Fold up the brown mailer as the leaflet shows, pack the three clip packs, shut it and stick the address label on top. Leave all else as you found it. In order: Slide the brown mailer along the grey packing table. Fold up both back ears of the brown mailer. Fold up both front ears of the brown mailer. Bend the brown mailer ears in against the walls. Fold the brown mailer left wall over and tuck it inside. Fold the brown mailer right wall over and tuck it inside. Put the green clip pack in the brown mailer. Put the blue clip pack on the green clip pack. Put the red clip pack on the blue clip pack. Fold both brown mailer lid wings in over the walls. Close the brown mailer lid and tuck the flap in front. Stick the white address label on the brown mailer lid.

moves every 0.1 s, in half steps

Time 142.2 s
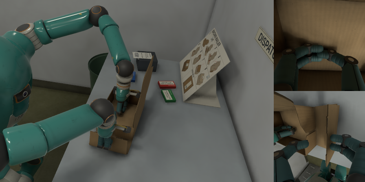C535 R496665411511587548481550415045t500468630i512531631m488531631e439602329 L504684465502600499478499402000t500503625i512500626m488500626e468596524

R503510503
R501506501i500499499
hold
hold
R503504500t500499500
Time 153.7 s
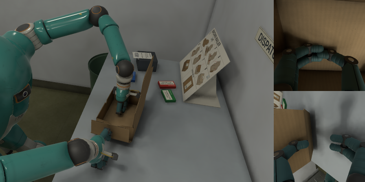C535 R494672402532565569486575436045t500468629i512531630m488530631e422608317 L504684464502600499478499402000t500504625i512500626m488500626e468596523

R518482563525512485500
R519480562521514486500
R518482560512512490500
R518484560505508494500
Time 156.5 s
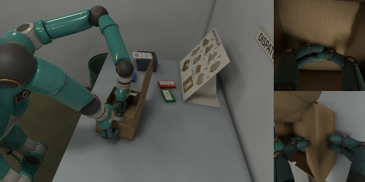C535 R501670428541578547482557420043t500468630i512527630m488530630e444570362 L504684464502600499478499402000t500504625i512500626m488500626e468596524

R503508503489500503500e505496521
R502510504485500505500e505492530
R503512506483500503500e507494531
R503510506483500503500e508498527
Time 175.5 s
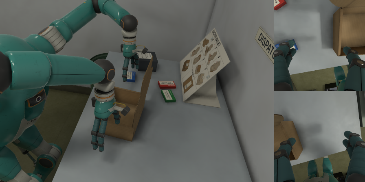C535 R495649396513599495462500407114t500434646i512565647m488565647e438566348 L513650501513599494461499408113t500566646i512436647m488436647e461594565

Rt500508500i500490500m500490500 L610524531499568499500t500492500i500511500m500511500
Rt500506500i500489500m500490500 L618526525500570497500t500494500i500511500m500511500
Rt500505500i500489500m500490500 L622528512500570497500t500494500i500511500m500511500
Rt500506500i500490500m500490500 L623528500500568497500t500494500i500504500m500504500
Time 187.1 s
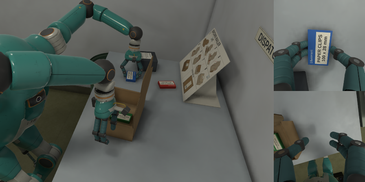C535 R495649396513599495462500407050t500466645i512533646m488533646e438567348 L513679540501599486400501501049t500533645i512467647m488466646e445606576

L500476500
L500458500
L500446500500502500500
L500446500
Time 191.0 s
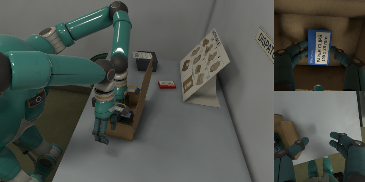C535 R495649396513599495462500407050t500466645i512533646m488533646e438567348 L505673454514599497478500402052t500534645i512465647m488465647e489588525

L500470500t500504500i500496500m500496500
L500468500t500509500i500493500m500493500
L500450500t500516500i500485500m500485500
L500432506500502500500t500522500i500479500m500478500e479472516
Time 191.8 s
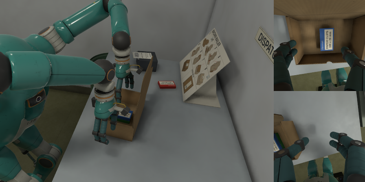C535 R495649396513599495462500407050t500466645i512533646m488533646e438567348 L506652465515599494465499406111t500564646i512436647m488436647e479584540

L526486616499542499500
L537490616497544497500t500501500e437540592
L551496610497546497500t500499500e445532569
L563500602500546497500
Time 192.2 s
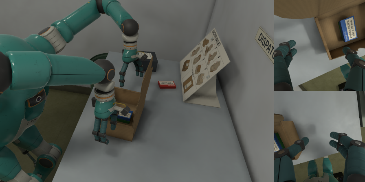C535 R495649396513599495462500407050t500466645i512533646m488533646e438566348 L513650490513598487437498422114t500567646i512436647m488435647e466592560

L577508593500544497500
L585514584498542496500
L594520579498540496500
L598522571498538496500
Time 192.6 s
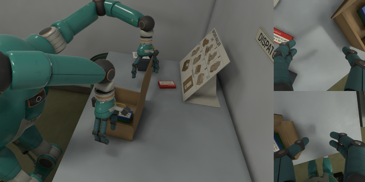C535 R495649396513599495462500407050t500466645i512533646m488533646e438566348 L531653509510598482416499445114t500566646i512436647m488435647e465597563

L603524565498538496500
L603526560498536496500
L594526554498532496500e560512447
L585522549500528497500
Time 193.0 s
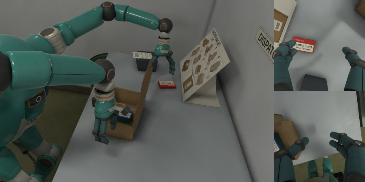C535 R495649396513599495462500407050t500466645i512533646m488533646e438566348 L552658522506597478405499469114t500566646i512436647m488435647e477599554

L571516538501522496500
L552514526501516496500
L529508516500510497500
L510502507
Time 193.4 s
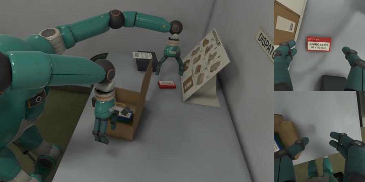C535 R495649396513599495462500407050t500466645i512533646m488533646e438567348 L563661529504597477402500481114t500566646i512436647m488435647e486604544

hold
hold
L500502500t500499500i500501500
L500518500t500495500i500505500m500504500
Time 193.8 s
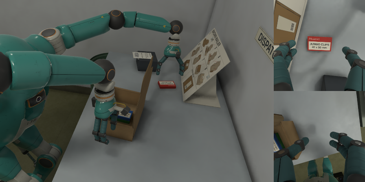C535 R495649396513599495462500407050t500466645i512533646m488533646e438567348 L564662529505597478402501481113t500566646i512436647m488435647e486604544

L500534500
L500548500t500496500i500505500m500504500
L503554500t500498500i500505500m500504500
L500552500t500498500i500505500m500504500
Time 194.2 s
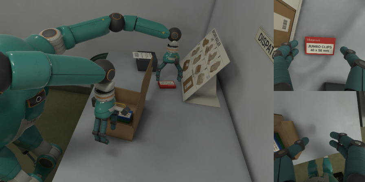C535 R495649396513599495462500407050t500466645i512533646m488533646e438567348 L564672529505597478402500481102t500560646i512442646m488441647e487608545

L500544500t500498500i500505500m500504500
L500532500t500497500i500506500m500504500
L500522500t500497500i500506500m500504500
L500512500t500497500i500506500m500504500
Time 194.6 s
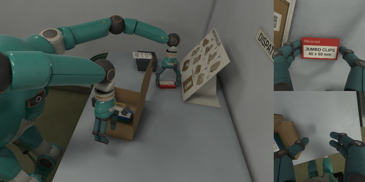C535 R495649396513599495462500407050t500466645i512533646m488533646e438567348 L564678529505597478402501481093t500557646i512449646m488445647e487611545

Lt500497500i500506500m500505500
Lt500496500i500506500m500505500
Lt500501500i500501500m500505500
Lm500506500
Lm500506500
L500502500m500506500
Lm500506501
L500498500m500506501
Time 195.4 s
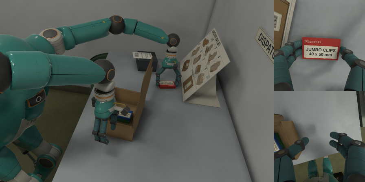C535 R495649396513599495462500407050t500466645i512533646m488533646e438567348 L564678529505597478402501481089t500557646i512451646m488451646e487611545

L500492500
L500474500t500496500i500501500m500501500
L500456500t500491500i500504500m500501500
L500446500t500487500i500507500m500504500
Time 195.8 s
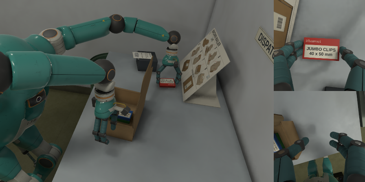C535 R495649396513599495462500407050t500466645i512533646m488533646e438567348 L564674529505597478402501481087t500556646i512452646m488452647e487610545

L500446500t500488500i500507500m500508500e498474493
L500468500t500491500m500511499
Lt500491500i500505500m500514499
L500500500t500490500i500505500m500515499
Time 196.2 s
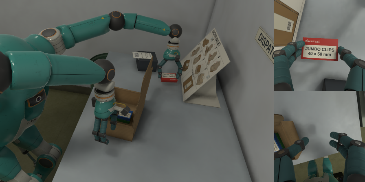C535 R495649396513599495462500407050t500466645i512533646m488533646e438566348 L564666529505597478402501481081t500553645i512458646m488451646e486606544

Lm500514500
L497498497m500513500
L486494492500494500500
L470488483500488500500
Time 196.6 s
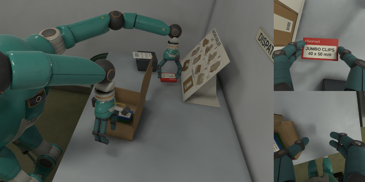C535 R495649396513599495462500407050t500466645i512533646m488533646e438566348 L563666528505597478402500480081t500553645i512458646m488452646e485605546

L446478469500478500500
L426472459500472500500
L412466448499466501500
L403462440500462503500
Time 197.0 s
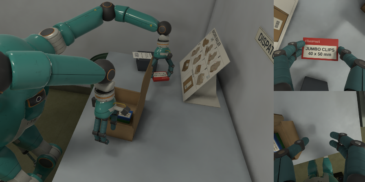C535 R495649396513599495462500407050t500466645i512533646m488533646e438566348 L548660520510597479408501461081t500553645i512458646m488452646e473599558

L400462432500460503500
L400466426499458501500
L404470419499458501500
L407472412500458503500e491480497
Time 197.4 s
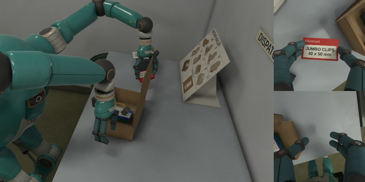C535 R495649396513599495462500407050t500466645i512533646m488533646e438566348 L528653504516597483424501435081t500553645i512458646m488452646e463597565

L416480406500458503500e511472480
L425484398500458503500e528466464
L436490392500456503500e547464443
L448496386499458501500e561466423
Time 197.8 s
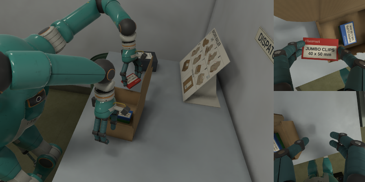C535 R495649396513599495462500407050t500466645i512533646m488533646e438566348 L513649485520597488445501417081t500553645i512458646m488452646e469590557

L460506384499460501500e566466406
L472514384499462501500e562464389
L484530403499468501500e551478398
L493548434499478501500e538496426
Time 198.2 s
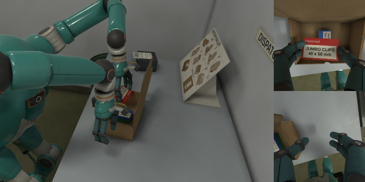C535 R495649396513599495462500407050t500466645i512533646m488533646e438567348 L505652459522597495473501404081t500553645i512458646m488452646e482583535

L499562466497488500500
L500568489
L499562499
L500548500500500500500
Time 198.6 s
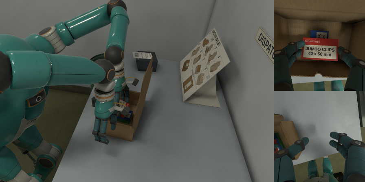C535 R495649396513599495462500407050t500466645i512533646m488533646e438566348 L505666454522597495478500402081t500553645i512458646m488452646e488588528

L500532500
L500520500
L501514501
hold
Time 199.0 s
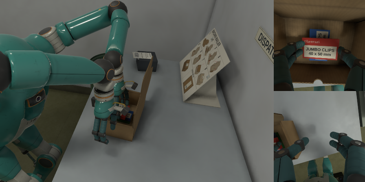C535 R495649396513599495462500407050t500466645i512533646m488533646e438566348 L505669454524597495478500402081t500553645i512457646m488452646e489589527

hold
Lm500511500
Li500504501
L501510501t500495500i500502500m500505500
L501508501t500501500i500501500m500501500
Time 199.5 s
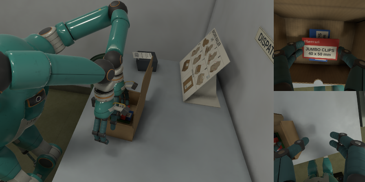C535 R495649396513599495462500407050t500466645i512533646m488533646e438566348 L505669454524597496478501402082t500553645i512457646m488451646e489589527

L501500501t500502500i500499500m500499500
L501488501t500503500i500497500m500498500
L500476500t500504500i500495500m500496500e490486507
L499470501t500507500i500486500m500492500
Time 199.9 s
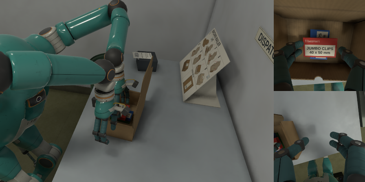C535 R495649396513599495462500407050t500466645i512533646m488533646e438566348 L505666454523597495478500402089t500557645i512454646m488448646e488588528

L499460504t500508500i500484501m500490500
L499442510t500505500
L498438531500500503500t500502500
L498446561502500507500
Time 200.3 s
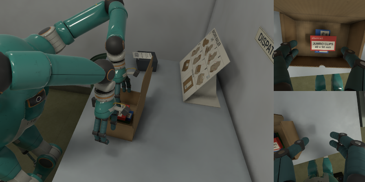C535 R495649396513599495462500407050t500466645i512533646m488533646e438566348 L504654459521598495478500402106t500563645i512439647m488439646e484584533

L499458584502500510500t500499500e456502577
L499466598502500510500e448508583
L500474585503500508500
L501482558503500506500
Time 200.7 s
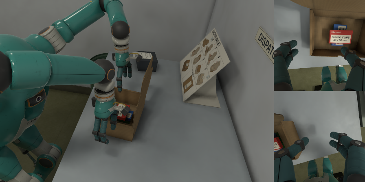C535 R495649396513599495462500407050t500466645i512533646m488533646e438566348 L504647477515599496478499402106t500562645i512439647m488439646e474586550

L501492531
L500498511501500501500
hold
hold
hold
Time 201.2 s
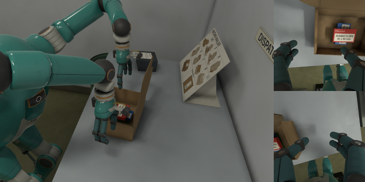C535 R495649396513599495462500407050t500466645i512533646m488533646e438566348 L504647480514599497478500402106t500562645i512439647m488439646e472587552

B496504500
B489511500
B482519500
B477526500
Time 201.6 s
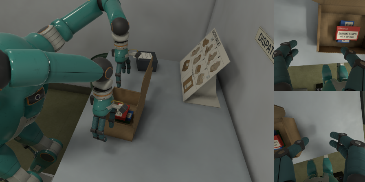C535 R492649400513599495462500407050t500466645i512533646m488533646e435566353 L501647484514599497478500402106t500562645i512439647m488439646e469587557

B473530499
B470532499
B469533499
B470531500
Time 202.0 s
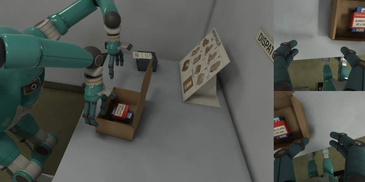C535 R482649417513599495462500408050t500466645i512533646m488533646e425566369 L492647501514599497478500402106t500562645i512439647m488439646e460587573

B473528500
B479523500
B484518500
B491510500
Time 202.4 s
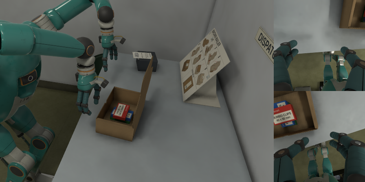C535 R475649429513599495462500408050t500466645i512533646m488533646e418566382 L484647513514599497478500402106t500562645i512439647m488439646e452587586

hold
hold
hold
hold
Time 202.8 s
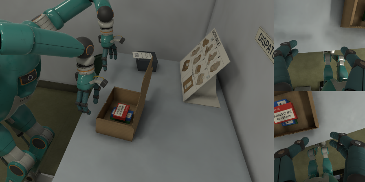C535 R475649429513599495462500408050t500466645i512533646m488533646e418566382 L484647514514599497478500402106t500562645i512439647m488439646e452587586

hold
hold
hold
R507494495500490497500t500502500i500498500m500498500e501512487 L511494494499510499500t500497500i500503500m500503500
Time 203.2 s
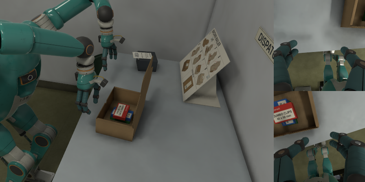C535 R475649430513599495462500408050t500466645i512533646m488533646e418566382 L484647514514599497478500402106t500562645i512439647m488439646e452587586

R515484490500478494500t500504500i500496500m500495500e500524470 L526486489497524494500t500489500i500511500m500512500
R529472480500460492500e500540453 L547472478495544490500t500488500i500512500m500513500
R540464472499444486500t500504500i500496500m500496500e499554442 L567462469492560485500i500512500m500513500
R548458466499434483500t500504500i500496500m500496500e496558442 L579458464491570483500t500495500i500512500m500513500
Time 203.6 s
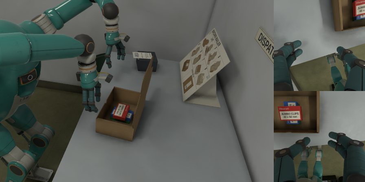C535 R481644426520598499489501401043t500469645i512530646m488528646e418574373 L494641510518598489450499413083t500551645i512451647m488451646e454587585

R550454464499430483500t500504500i500496500e490544455 L582456464491574483500t500496500i500512500m500513500
R550454467499430483500t500502500i500498500 L581456463492574482500t500495500i500512500m500512500
R550454467498430482500t500509498i500493499m500493499 L582454461491576481500t500492500i500512500m500512500
R551456466498430482500t500502500i500499500m500499500 L582456461491576481500t500491500i500512500m500512500
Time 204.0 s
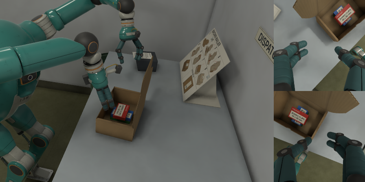C535 R492634419530595512540499408034t500474645i512526646m488525646e416582366 L511631501519594472412504453064t500545645i512464647m488465646e459588579

R555458464498428482500t500508498i500494499m500494499 L582460461491574481500t500491500i500511500m500506500
R557462465499428483500t500497501i500501501m500503501e514518499 L579466462491570483500t500488500i500505500m500505500e540508439
R560468468499430483500 L571476462492564485500t500488500i500504500m500503500
R561478472498434482500 L551490471495544487500t500496500i500501500m500501500
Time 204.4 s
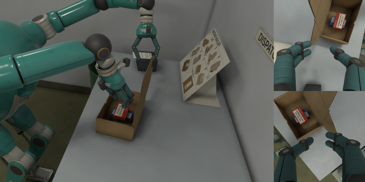C535 R504625412531591527580491441030t500476645i512524646m488524646e419587365 L528624493511590458401513502042t500532645i512473647m488473646e468591566

R556490478498442485500 L529502480497524492500t500498499i500505499m500504499
R541500489500458489500i500501500 L512502492t500497500i500501500m500501500
R525506496498476493500 L503500500499502499500t500497500i500501500m500501500
R511506500 Lt500494500i500502500m500503500
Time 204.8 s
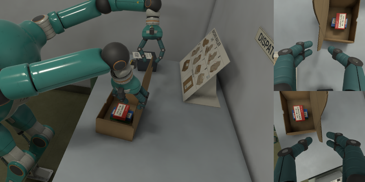C535 R513625409528589536594484469034t500474645i512525647m488525647e427591369 L532624490509589455402517513036t500529645i512476646m488475646e470592561

L500500500t500498500i500499500m500500501
Lt500498500i500501500m500501500
Li500499500m500499500
Li500499500
Lm500499500
R501498499
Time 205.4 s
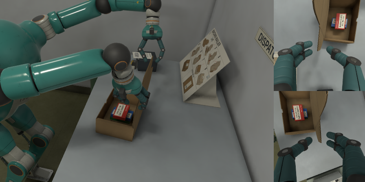C535 R513625409528589536594483469034t500474645i512525647m488525647e427591369 L532624490510589455402517513033t500526645i512475646m488475646e470592561

hold
hold
hold
R502510504501500499500t500504500i500495500m500495500 L500510494501502499500t500496500i500505500m500505500
R506524508 L500524489500502497500
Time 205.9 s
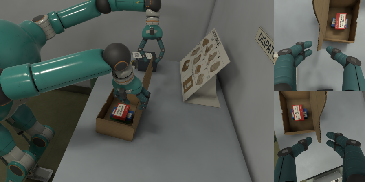C535 R513625409528589536594483469034t500474645i512525647m488525647e427592369 L532624490510589455402517513033t500526645i512475646m488475646e470592561

R509540511500502497500t500504500i500495500m500494500 L501540482498502496500t500496500
R510546515498504496500t500504500i500495500m500494500 L503546479497502494500t500496500i500505500m500505500
R509542514498504496500t500504501i500495500m500494500e498506496 L502542480498504496500t500496500i500504500m500505500
R507530510t500504501i500495500m500494500 L499530486500502497500t500496500i500505500
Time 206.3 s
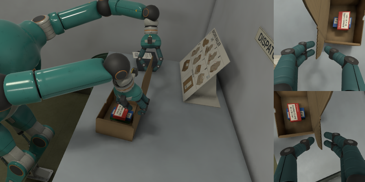C535 R516634412531588535593480468021t500480645i512518647m488517647e427594368 L532634485512588454403521515021t500520645i512482646m488482646e472596562

R503516506t500505500i500495500m500494500 L501516493t500496500i500505500m500505500
Rt500506500i500495500m500494500 L501504499t500496500i500505500m500505500
Rt500506500i500495500m500494500 Lt500496500i500505500m500505500
Rt500505500i500495500m500494500 Lt500496500i500505500m500505500
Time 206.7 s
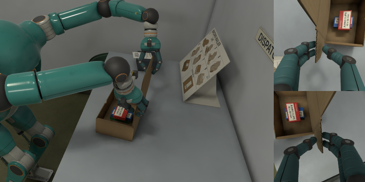C535 R516636413532588535592480468008t500486646i512512647m488511647e427595368 L532636485512588454403521515011t500515645i512487646m488487647e472597562

Rt500506500i500494500m500494500 Lt500496500i500505500m500505500
Rt500506500i500494500 Lt500496500i500505500m500505500
Rt500503500i500494500m500498500 Lt500496500i500505500m500505500
R500500500500502500500t500503498i500498499m500496498 Lt500496501i500505500m500505500
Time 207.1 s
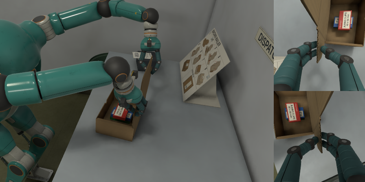C535 R516636413532588535592480468000t500490647i512508648m488508648e427595368 L532636485512588454403521515002t500511645i512492647m488492647e472597562

R499500501501510501500t500506496i500496497m500493496 L497500500499492501500t500501500i500501499m500501499
R494500503502518504500t500509495i500495496m500491496 L493502499499482504500t500497498i500503498m500503498
R489500506505534507500m500492496 L486502498500466508500t500494496i500505497m500505497e488480510
R486500509507548510500t500509496i500496498 L480500498500450511500t500492496i500506497m500507497
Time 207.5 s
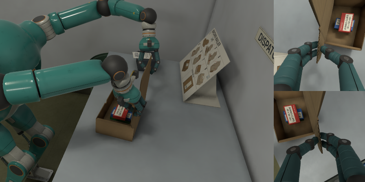C535 R515636413534589531587483454000t500491645i512506646m488507647e426593368 L531636485516588456402518501000t500510645i512493646m488493646e471595564

R483500512509556511500 L477500498498442514500
R484500515509558511500i500497499m500490496 L479500494496440516500i500504499m500508497
R485500519510560510500 L478500491495438514500
R488500522512562508500e492470512 L478500485493436513500i500503499m500510496
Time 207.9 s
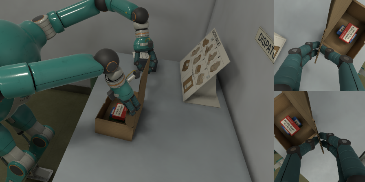C535 R512636415539590522561492421000t500492645i512506646m488509647e423589367 L527636484525590463409508458000t500509644i512495646m488491647e468590565

R490500526512564505500 L480500484493434510500t500494498
R492502526509564503500m500487495 L481502482495434506500e491466481
R495502526504564501500 L482502478494434503500
R495502526503566500500 L484502477496430502500
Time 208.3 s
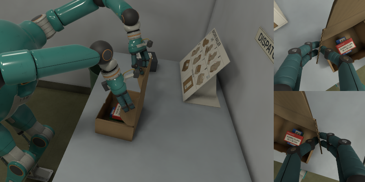C535 R510636419544589507518499402000t500492645i512507646m488508647e423582372 L523636482536589474440501420000t500509644i512494646m488492647e466584562

R501504525503568500500 L489504476499430501500
R502504524503568500500 L491504475499432499500
R499506521504558496500e524488542 L489506479494442497500
R494512519505546491500e515498522 L484512485491452495500
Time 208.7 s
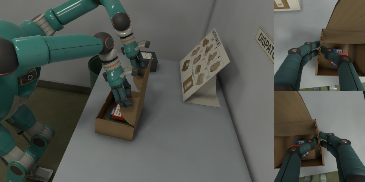C535 R509636424545589488471502404000t500492645i512506646m488508647e427577381 L521636478546589491484499401000t500509645i512494646m488492646e466579551

R482520513506524484500e495504490 L477518495487474491500
R471526508509506478500e479514461 L469526504481494485500e499514543
R465532506510494474500e471526443 L466532510479506481500e498524564
R465536503508486474500m500490496e469530442 L467536513481512480500
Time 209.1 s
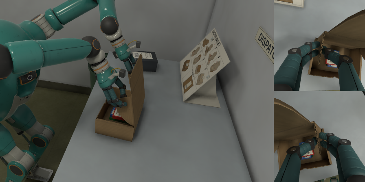C535 R503640426557582489464513407000t500491645i512506646m488508647e424579375 L514639478556582485492487401000t500509645i512494646m488492646e465580558

R467538500505480474500 L469538512485520478500
R469542498500476476500 L472540515489526479500
R472542498499476477500t500508497m500489495 L474542514492524479500
R473542500498480479500 L475542512492518482500
